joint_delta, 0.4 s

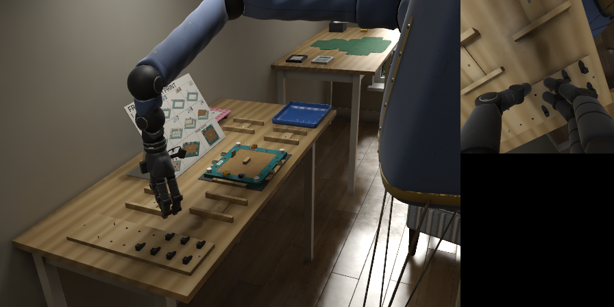R joints 93 18 -111 96 -69 3 32, 734 7 86, -5 2 -100, -71 70 5, 21, tips 0 -23 177, 15 21 178, -15 21 178. Torso joints 824. Base. Camera 228 1042 773, 26 -87 -43, -96 -26 -6

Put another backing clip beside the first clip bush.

R468389500362503498487501t500500500i500500500m500500500 T511
